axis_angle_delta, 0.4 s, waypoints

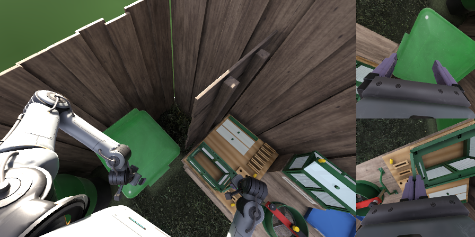R 318 -249 223, 0 0 -100, 45 89 0, 7. L 110 230 235, 0 0 -100, 0 100 0, 94. Base. Camera 211 28 1020, 35 19 -92, 48 -88 0

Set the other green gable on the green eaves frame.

right position: 1.0 1.8 -0.7; rotation: 0.00 -0.05 1.00 8.8; gripper: 0.0
left position: 0.0 0.0 0.0
base: 0.0 0.0 0.0
